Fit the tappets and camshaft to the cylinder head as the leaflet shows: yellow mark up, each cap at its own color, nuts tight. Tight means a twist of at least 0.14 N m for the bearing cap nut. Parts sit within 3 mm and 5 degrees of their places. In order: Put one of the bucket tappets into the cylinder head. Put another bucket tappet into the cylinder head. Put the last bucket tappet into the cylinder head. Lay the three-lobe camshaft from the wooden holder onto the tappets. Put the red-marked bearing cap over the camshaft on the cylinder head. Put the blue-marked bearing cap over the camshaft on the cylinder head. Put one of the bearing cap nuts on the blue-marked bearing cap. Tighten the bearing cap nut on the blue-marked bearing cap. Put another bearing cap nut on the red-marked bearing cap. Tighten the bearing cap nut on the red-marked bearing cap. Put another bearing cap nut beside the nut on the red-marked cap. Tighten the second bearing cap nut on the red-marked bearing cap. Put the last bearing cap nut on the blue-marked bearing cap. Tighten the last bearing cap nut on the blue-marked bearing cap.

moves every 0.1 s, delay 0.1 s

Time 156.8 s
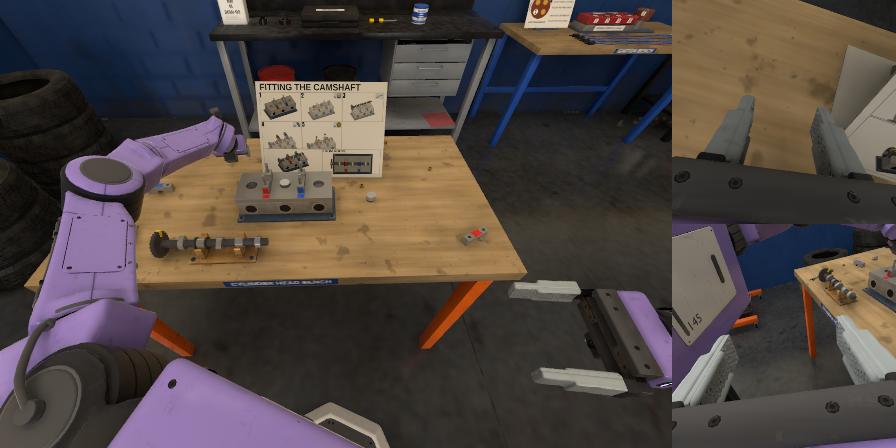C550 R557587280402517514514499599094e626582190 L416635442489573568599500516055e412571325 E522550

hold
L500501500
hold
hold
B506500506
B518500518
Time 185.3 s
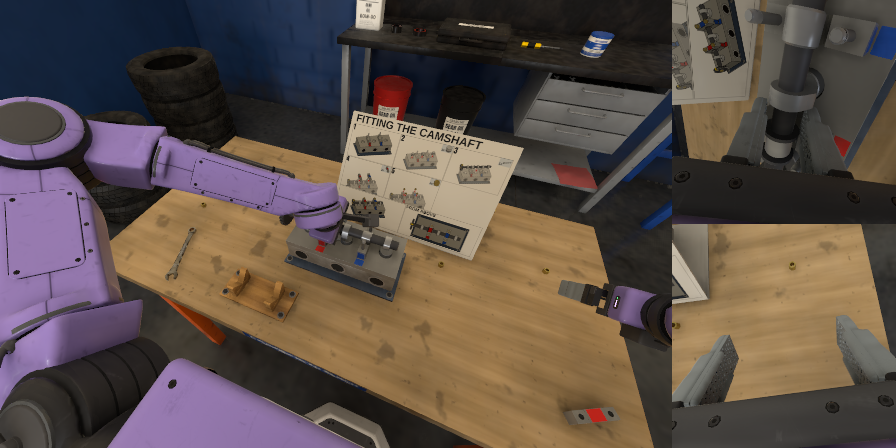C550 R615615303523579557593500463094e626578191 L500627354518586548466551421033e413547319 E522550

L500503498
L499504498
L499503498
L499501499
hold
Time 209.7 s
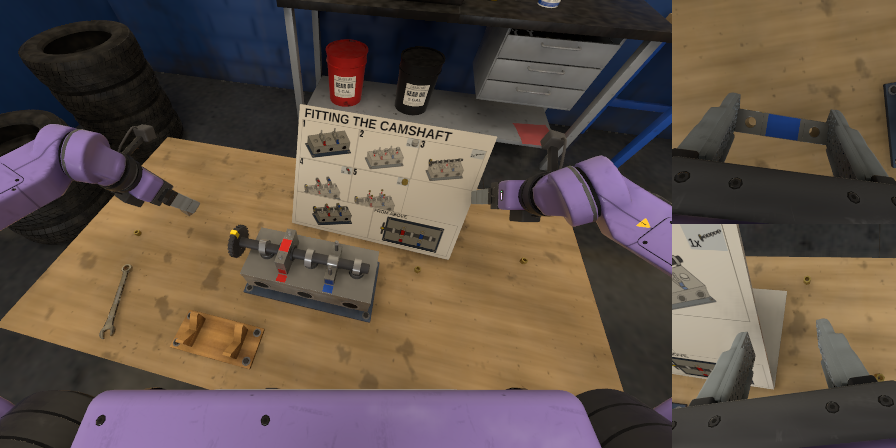C556 R581612343500579561600500500060e632575243 L411620349520592534582503444079e366564254 E500556

L565469472496527500500
L566471471497527500500
L567474471497527499500
L568476471498527498500
L569479470498527497500
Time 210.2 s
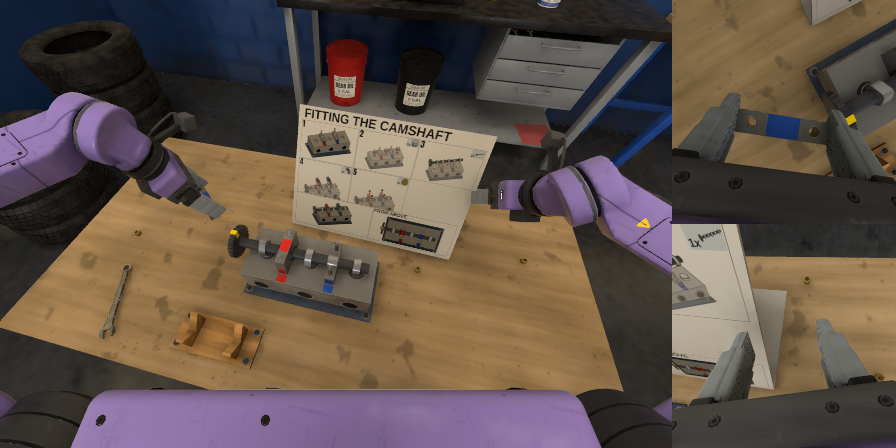C556 R581612343500579561600500500060e632575243 L436608338529593521558501419079e370554259 E500556

L570481470498527496500
L570484469499526496500
L571487469499526495500
L571491469500526494500
L572495469500526493500
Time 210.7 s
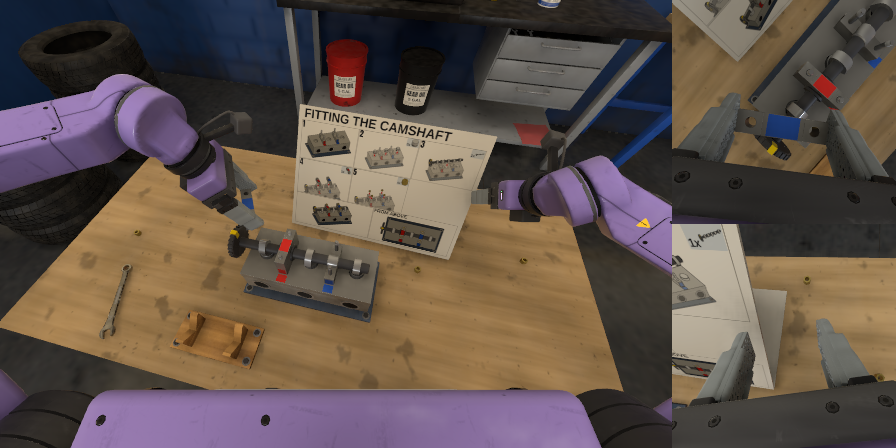C556 R581612343500579561600500500060e632575243 L462601327537593508527498404079e378544269 E500556

L571502469500526493500
L570509469501526492500
L564519472501525492500
L556526475501523492500
L540529482501517493500
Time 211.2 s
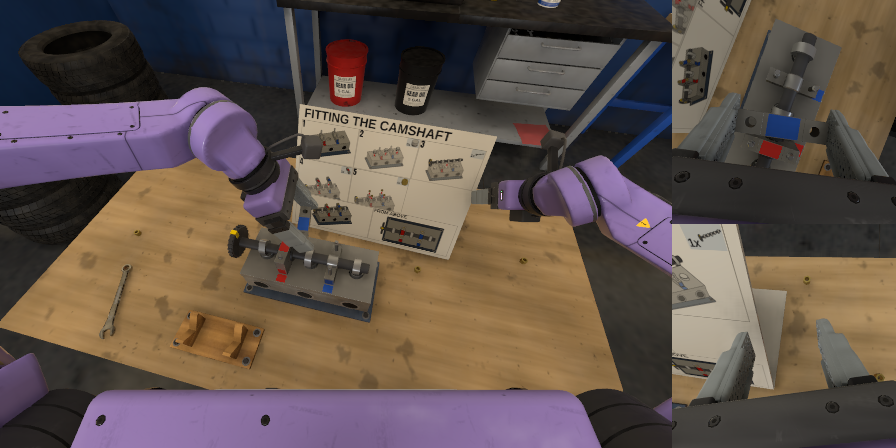C556 R581612343500579561600500500060e632575243 L489602316544590494492498400079e390540283 E500556

L525527488501511495500
L512519494
L505511497
hold
hold
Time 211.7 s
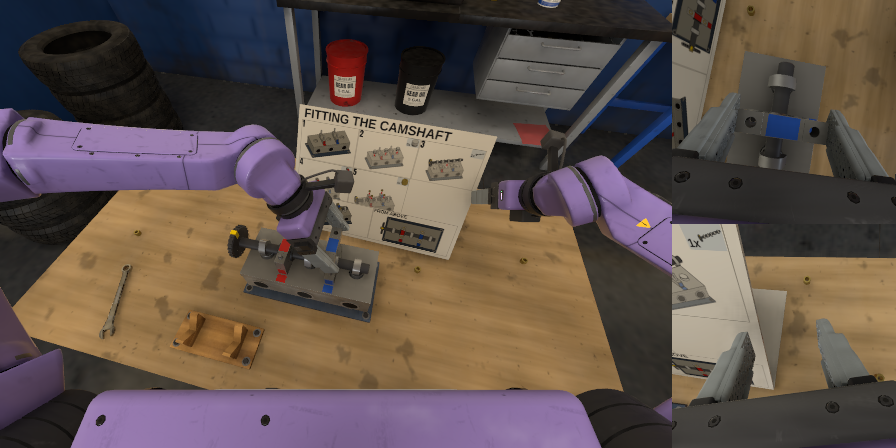C556 R581612343500579561600500500060e632575243 L499612311548587488477500403079e396544290 E500556

hold
hold
hold
L500502500
L500504501
L500507501
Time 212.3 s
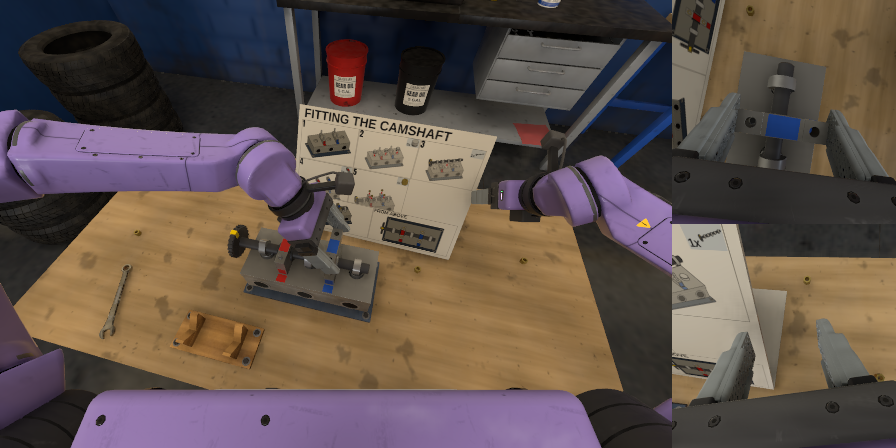C556 R581612343500579561600500500060e632575243 L499612311548587488477500403079e396544291 E500556

L499507501
L499508500
L499507499
L500507499
L500507500
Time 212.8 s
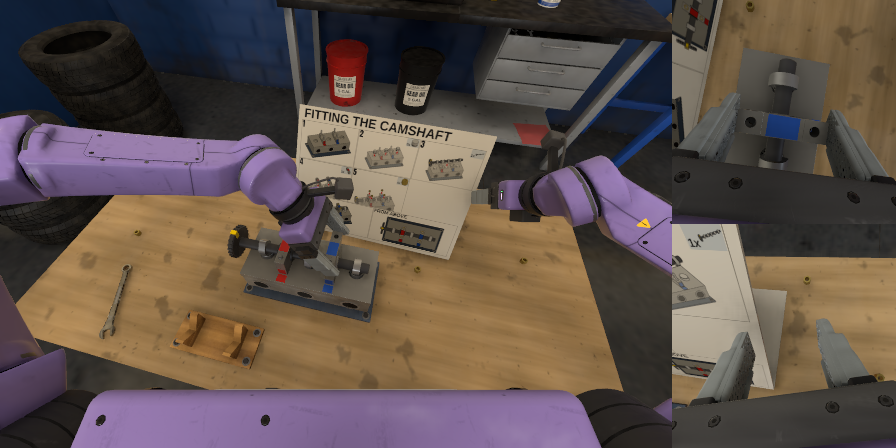C556 R581612343500579561600500500060e632575243 L499615311548587488477500403079e396545291 E500556

L500508500
L500508500
L500508500
L500508500
L500508500
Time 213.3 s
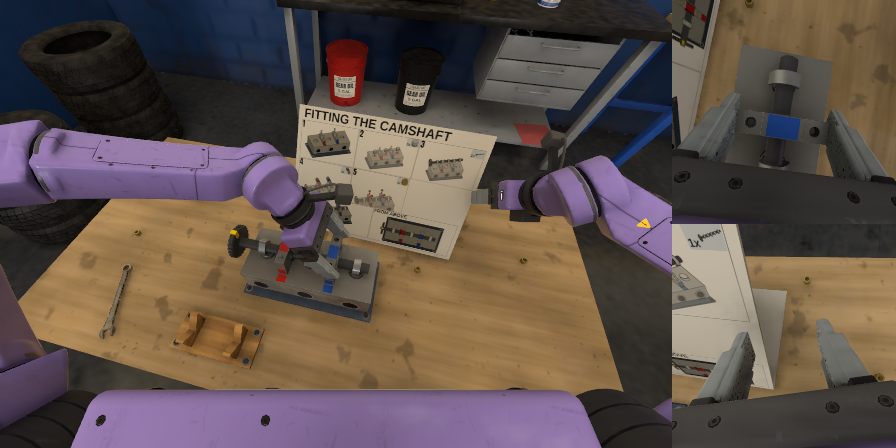C556 R581612343500579561600500500060e632575243 L499618311548587488477500403079e397546292 E500556

L500507500
L500507500
L500507500
L499508499
L499507499
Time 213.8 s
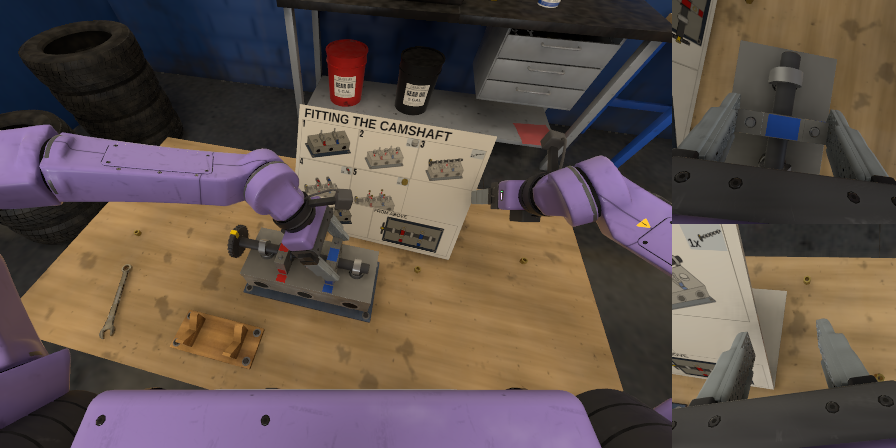C556 R581612343500579561600500500060e632575243 L499621311548587488477500403079e397547293 E500556

L499505499
L500503500
L500503500500500500500
hold
L500500500
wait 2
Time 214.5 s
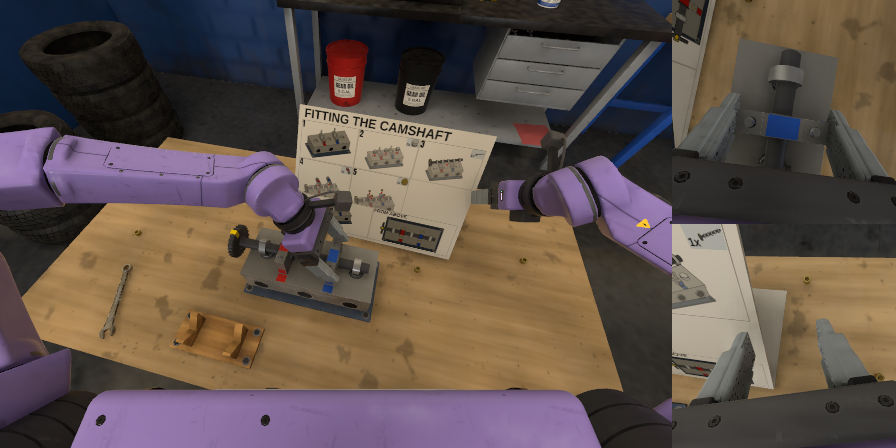C556 R581612343500579561600500500060e632575243 L499622311548587488477499403079e397548294 E500556

hold
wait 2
R508502496496498498500 L500500500500500500515
R518505491492495496497
R532515485486490494500
R542526480481487492491 L500498500
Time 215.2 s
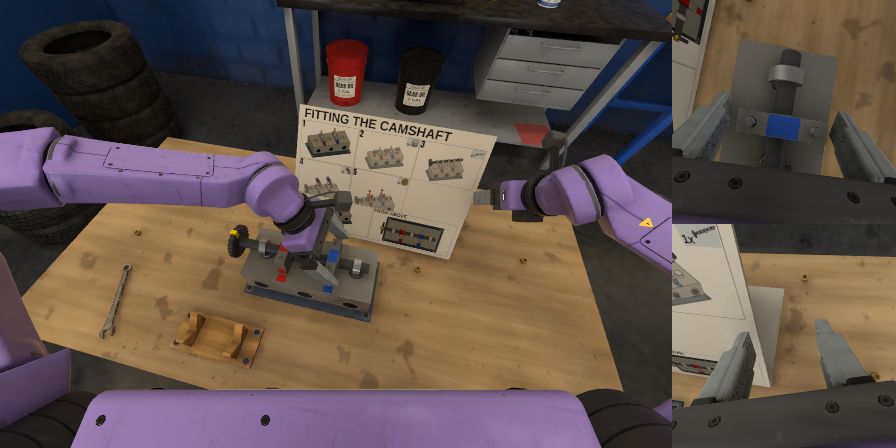C556 R582612342500580560600499501058e632576242 L499622311548587488477499403094e397548293 E500556

R549538476477483491500 L500490500
R551545474474481491491 L497480501500498501500
R551550473473480492500 L485470506500489504500
R549552474472479494500 L471465511500478507500
R545552475473479495500 L455467517500468509500
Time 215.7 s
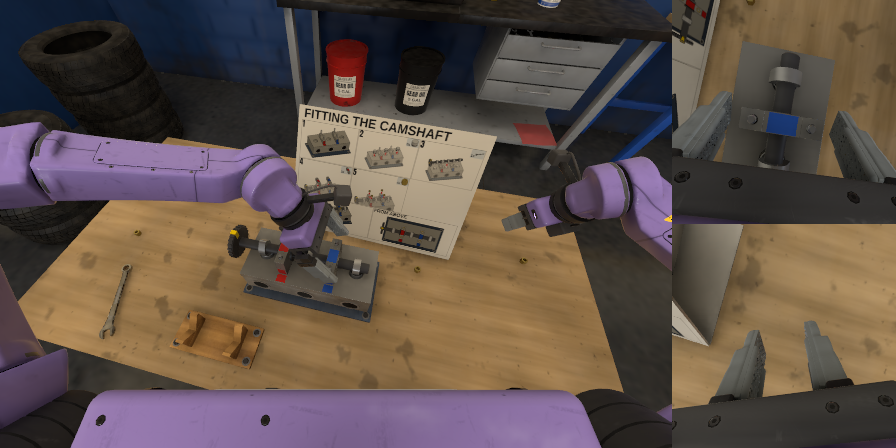C556 R600626333500594534597491525039e632580237 L498618311548587489479499402094e396546292 E500556

R539550478475480497500 L444472521500463509493
R529542483481484498500 L437480524500460508500
R519533488486489499500 L433486526501458507490
R511521494492494499500 L431491526503457505500
L430495526504457504492
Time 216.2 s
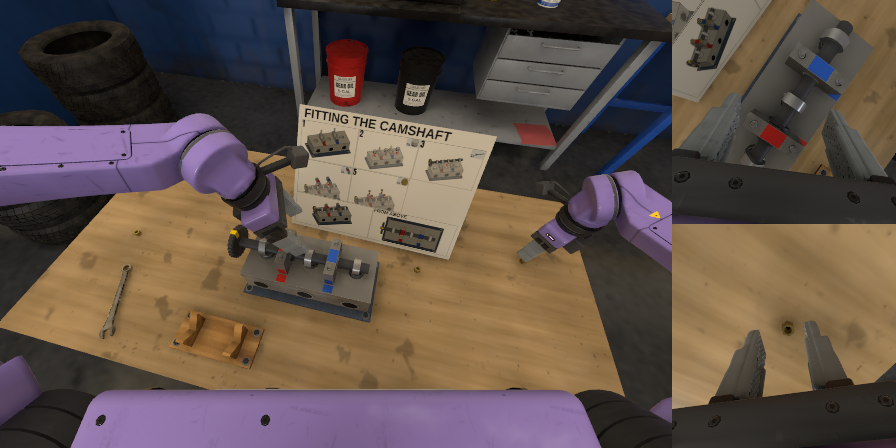C556 R614643326499600505588498548039e632577242 L481608318540591508520499402078e384540276 E500556

L430498526505457502500
L430500526506458501491
L430503526507458499500e473535465
L430505526508458498500e473545467
L430507526510458496500e476555469
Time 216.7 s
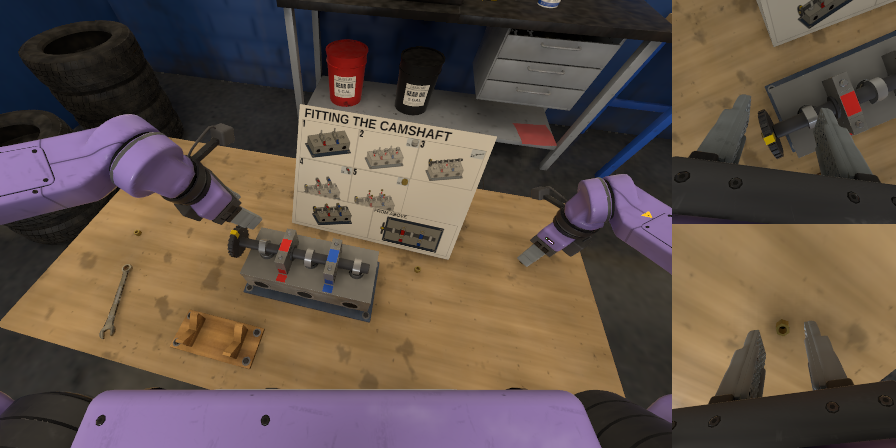C556 R616647325500600500586500551039e632576244 L451606330524591534573506432061e372547260 E500556

L430509526511458494500e481560471
L432511525512460493500
L437513522512463492500
L448513518510470493500
L462512513508478495500
